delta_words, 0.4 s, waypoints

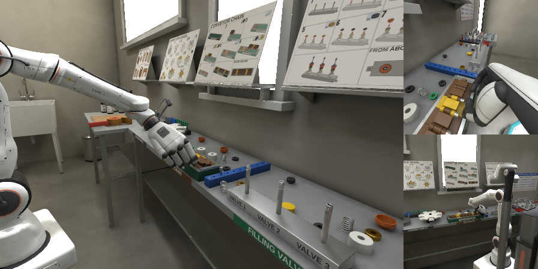R -40 316 781, 44 85 28, 54 0 -84, 9, tips 26 45 155, 25 88 157, 9 61 105, -14 57 94, -30 55 85. Base. Camera 364, 0 25 97, 100 -1 0

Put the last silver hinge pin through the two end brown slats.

R left 8 up 26 near 25 tipnear 8 ccw 16 tipleft 7 close 1t499501500i500500499m500500500r500500500l500500500 B500500500
